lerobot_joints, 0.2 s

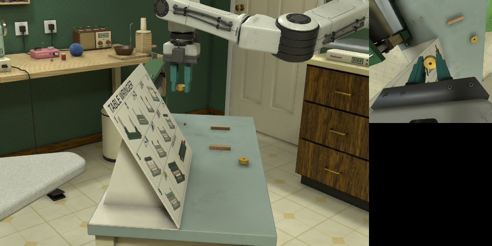R joints -81 77 78 84 -75 -101 -109, 745 324 200, 0 0 -100, -95 -32 0, 27. Torso joints 449. Base. Camera 76 1376 517, 50 -80 -32, -84 -53 2
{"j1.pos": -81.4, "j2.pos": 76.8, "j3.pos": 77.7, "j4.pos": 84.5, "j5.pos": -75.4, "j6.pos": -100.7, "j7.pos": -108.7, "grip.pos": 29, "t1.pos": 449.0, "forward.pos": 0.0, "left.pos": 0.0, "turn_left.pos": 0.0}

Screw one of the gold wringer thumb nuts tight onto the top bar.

{"j1.pos": -78.7, "j2.pos": 78.3, "j3.pos": 76.4, "j4.pos": 81.4, "j5.pos": -76.3, "j6.pos": -101.0, "j7.pos": -117.9, "grip.pos": 0, "t1.pos": 449.5, "forward.pos": 0.0, "left.pos": -0.1, "turn_left.pos": 0.0}
